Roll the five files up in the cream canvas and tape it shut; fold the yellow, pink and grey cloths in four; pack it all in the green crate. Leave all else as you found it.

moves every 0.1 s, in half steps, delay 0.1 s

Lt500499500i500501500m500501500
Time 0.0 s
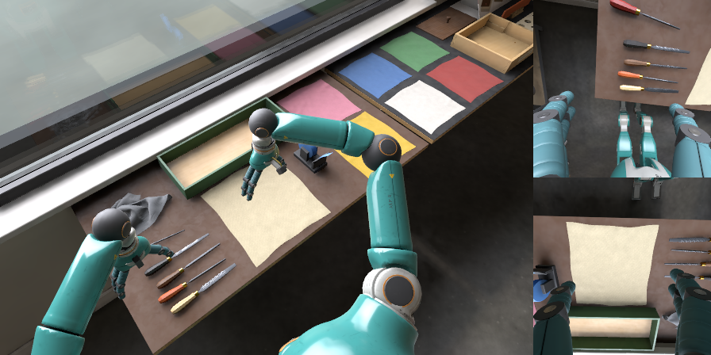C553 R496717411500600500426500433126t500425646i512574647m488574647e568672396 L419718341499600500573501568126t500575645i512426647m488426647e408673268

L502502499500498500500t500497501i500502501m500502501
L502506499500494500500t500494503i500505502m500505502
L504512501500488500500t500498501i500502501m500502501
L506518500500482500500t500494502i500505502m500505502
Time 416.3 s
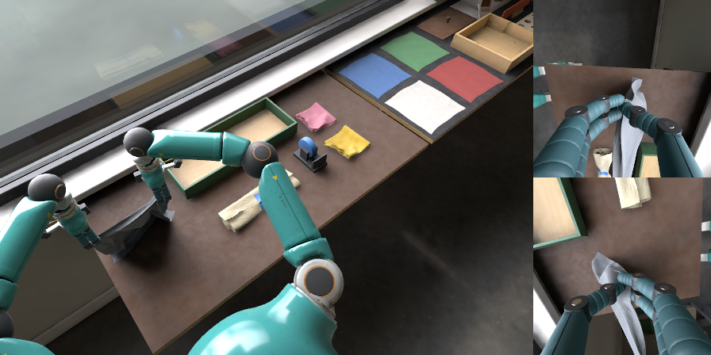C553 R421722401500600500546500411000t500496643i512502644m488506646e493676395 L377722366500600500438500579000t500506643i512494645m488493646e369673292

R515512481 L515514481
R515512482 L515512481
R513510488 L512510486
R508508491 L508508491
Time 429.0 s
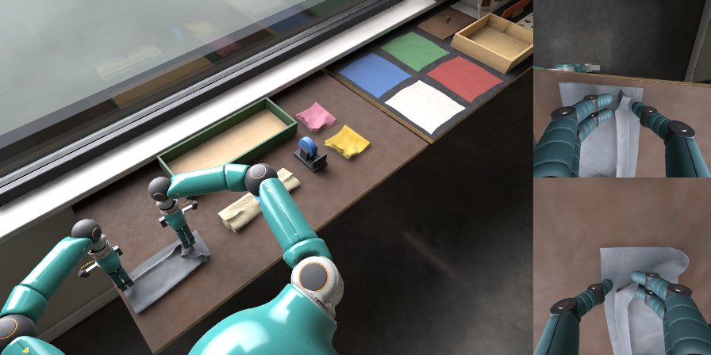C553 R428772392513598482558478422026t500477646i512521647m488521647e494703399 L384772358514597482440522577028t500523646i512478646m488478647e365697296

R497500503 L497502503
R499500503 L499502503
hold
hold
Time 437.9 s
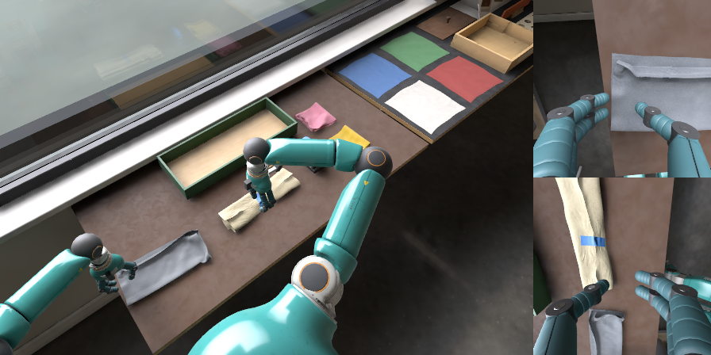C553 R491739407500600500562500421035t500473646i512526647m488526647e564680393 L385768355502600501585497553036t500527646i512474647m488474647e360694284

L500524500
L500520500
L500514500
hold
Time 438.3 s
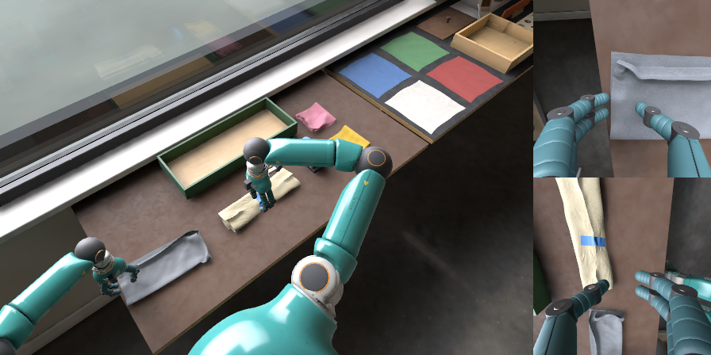C553 R491739407500600500562500421035t500473646i512526647m488526647e564680393 L385773355503600501585497553036t500527646i512474647m488474647e360696284

hold
hold
L500502500
L500504500
L500506500
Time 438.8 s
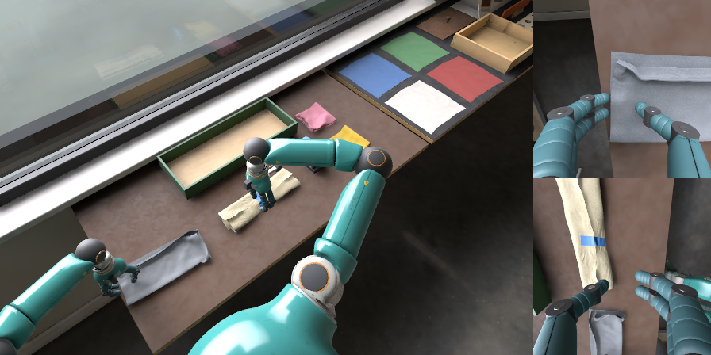C553 R491739407500600500562500421035t500473646i512526647m488526647e564680393 L385774355502600501585497553036t500527646i512474647m488474647e360697285

L500506500
L500506500
L500504500
L500506500i500499500
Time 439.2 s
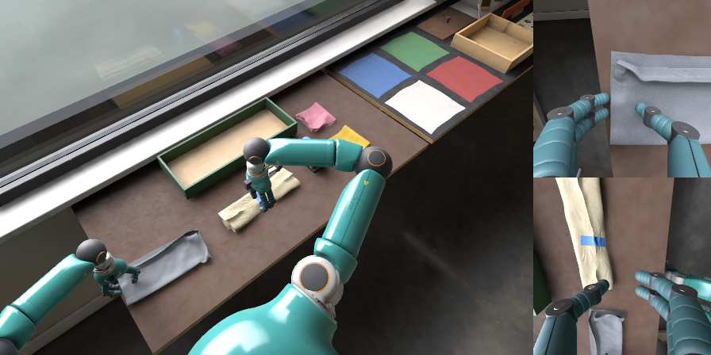C553 R491739407500600500562500421035t500473646i512526647m488526647e564680393 L385775355502600501585497553036t500527646i512475647m488474647e360697285

hold
Lt500497500i500502500m500502500
L503506501t500494498i500504499m500504499
L505504503t500490497i500507498m500507498
L505504503t500488496i500510498m500510498
L505504503t500488496i500510498m500510498
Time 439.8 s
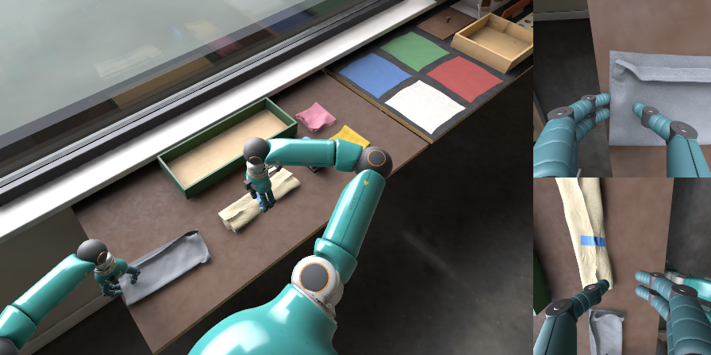C553 R491739407500600500562500421035t500473646i512526647m488526647e564680393 L385775355502600501585498553027t500521644i512478645m488477646e360697285

Li500508498m500508498
L503502503t500494499i500507499m500507499
L503502503t500498501i500504500m500503500
L503502503t500499501m500502500
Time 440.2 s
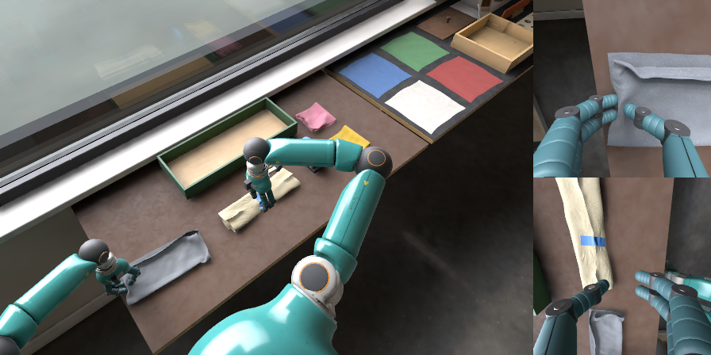C553 R491739407500600500562500421035t500473646i512526647m488526647e564680393 L386776355502600501585497553005t500510640i512488643m488487643e360698286

L503504503i500501501m500501501
Lt500500501
L504506501t500501502
L505506503t500502502i500500501m500500501
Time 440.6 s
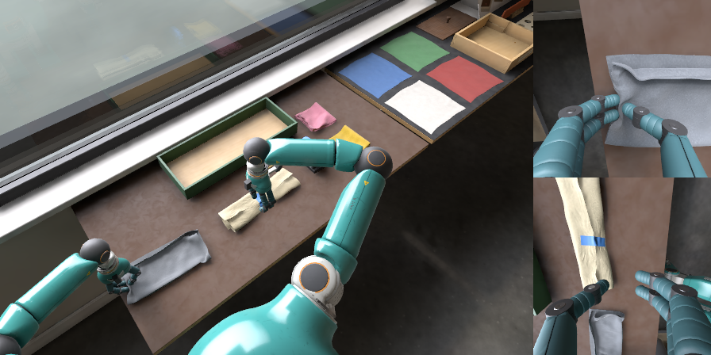C553 R491739407500600500562500421035t500473646i512526647m488526647e564680393 L386776356502600501585497553002t500509642i512490644m488489644e360698286

hold
Lt500504502i500499501m500499501
L502506499
Lt500504502i500498502m500498502
hold
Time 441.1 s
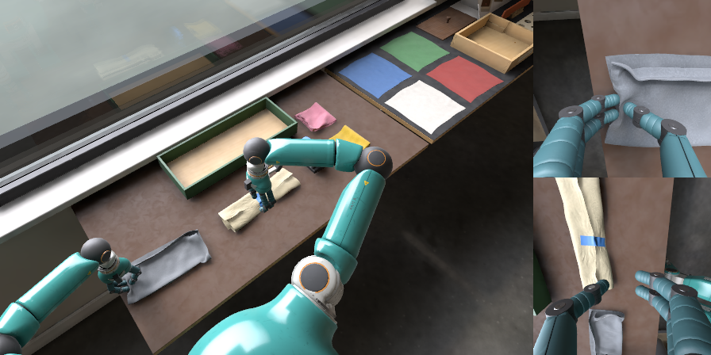C553 R491739407500600500562500421035t500473646i512526647m488526647e564680393 L387775356502600502585497553005t500511644i512489645m488488645e360698287

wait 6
L500506500t500498500i500501500m500501500
L503504501t500495498i500504499m500504499
Lt500490496i500507498m500507498
L503502501t500489495i500509497m500509497
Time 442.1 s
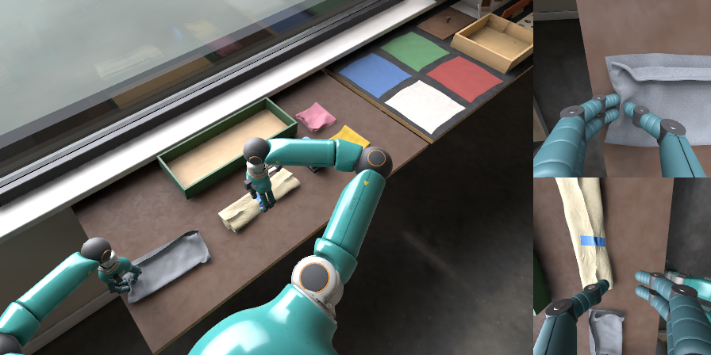C553 R491739407500600500562500421035t500473646i512526647m488526647e564680393 L387775356502600501585497553002t500509644i512491645m488490645e360698287

L503502501t500491496i500508497m500508497
Lt500492496
hold
L500502500
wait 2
L500496500
L503490501499500503500
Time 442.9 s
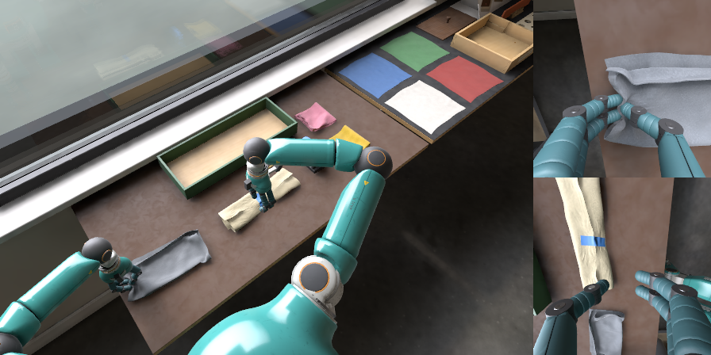C553 R491739407500600500562500421035t500473646i512526647m488526647e564680393 L387775356502600502585497553000t500506642i512493645m488493644e361698287

L503482503
L505478503499500503500i500507497
L505474503499500503500
L508472504
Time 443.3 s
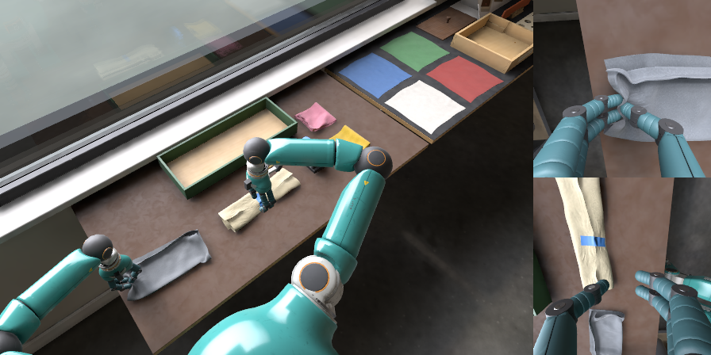C553 R491739407500600500562500421035t500473646i512526647m488526647e564680393 L388772357501600501585499553000t500506642i512493645m488493644e361696288

L510472505498500501500
L511474507
L511476507
L510478505
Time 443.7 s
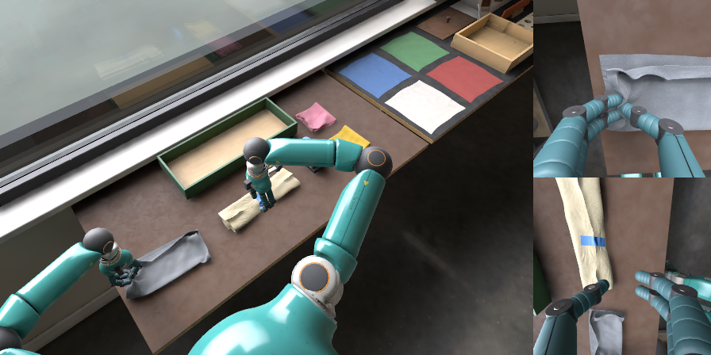C553 R491739407500600500562500421035t500473646i512526647m488526647e564680393 L390766358500600500585500553000t500506642i512493645m488493644e362693289

L508482506
L506488506
hold
L503498501
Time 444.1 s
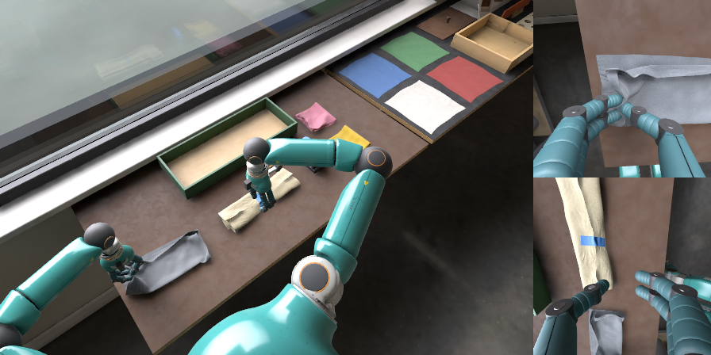C553 R491739407500600500562500421035t500473646i512526647m488526647e564680393 L392762359500600500585500553000t500506642i512493645m488493644e363692290

hold
L500500500
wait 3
L499502498
hold
hold
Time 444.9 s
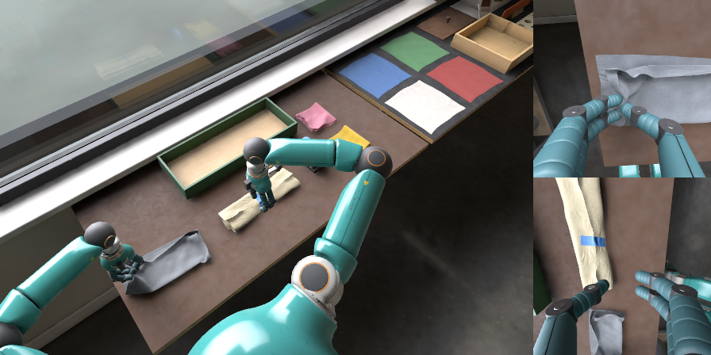C553 R491739407500600500562500421035t500473646i512526647m488526647e564680393 L392762359500600500585500553000t500506642i512493645m488493644e363692291

hold
L497504499
L494508496
L492514494
L489516493
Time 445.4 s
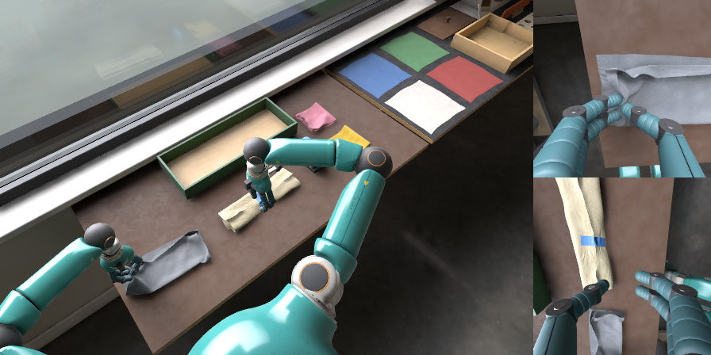C553 R491739407500600500562500421035t500473646i512526647m488526647e564680393 L392763359500600500585500553000t500506642i512493645m488493644e363692290

L487520492
L489522491
L491524492
L492522494
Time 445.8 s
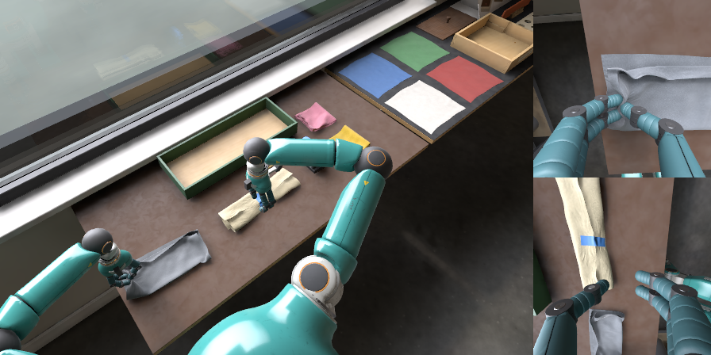C553 R491739407500600500562500421035t500473646i512526647m488526647e564680393 L389767357500600500585500553000t500506642i512493645m488493644e361694288

L492522496
L495522497
L495518497
L497512499
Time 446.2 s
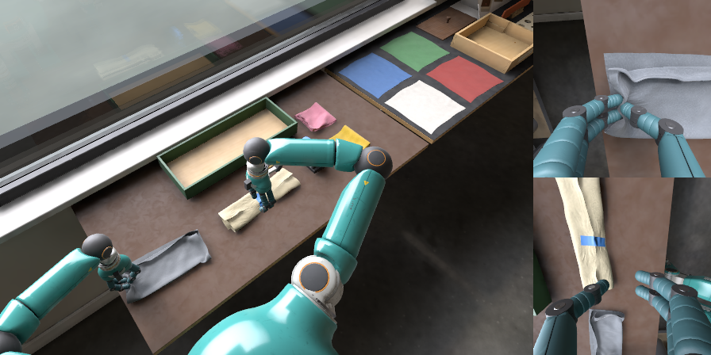C553 R491739407500600500562500421035t500473646i512526647m488526647e564680393 L387772356500600500585500553000t500506642i512493645m488493644e361697287

hold
L500502500
hold
hold
L495500497t500494498i500505499m500504499
